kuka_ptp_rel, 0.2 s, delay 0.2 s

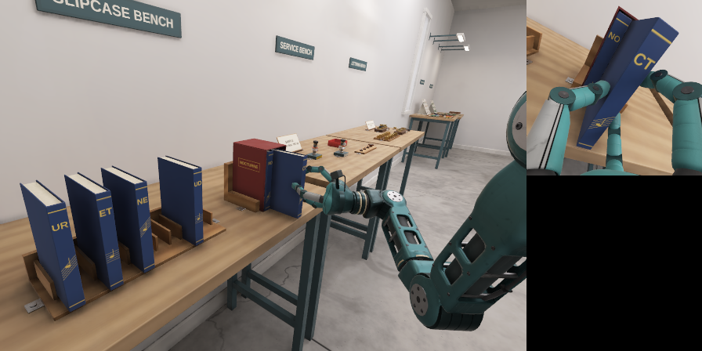R joints 76 12 100 93 -91 21, 408 -380 106, 91 -40 5, -40 -91 -2, 46, tips 0 -15 153, 34 20 153, -35 20 153. Torso joints 580. Base. Camera 336 354 377, 23 -92 -32, -97 -26 5

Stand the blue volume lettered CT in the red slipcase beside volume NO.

PTP_REL {A1 -2.24, A2 2.12, A3 -3.23, A4 -0.70, A5 2.06, A6 -1.18}
GRIP(31.0)
